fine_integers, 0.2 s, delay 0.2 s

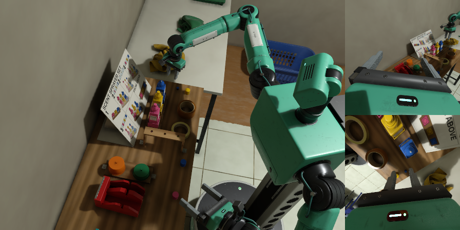R 348 -612 196, 0 0 -100, 64 -77 0, 36. L 497 152 444, 52 -85 -13, -82 -44 -38, 110. Camera 766 530 1426, -23 -57 -79, -96 25 9
34838,-61227,19566,29515,10648,47,3627,49671,15177,44447,15963,-13613,17458,11000

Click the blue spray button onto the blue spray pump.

32194,-63657,17396,31371,1818,-2,3627,49654,15198,44432,15962,-13604,17460,11000
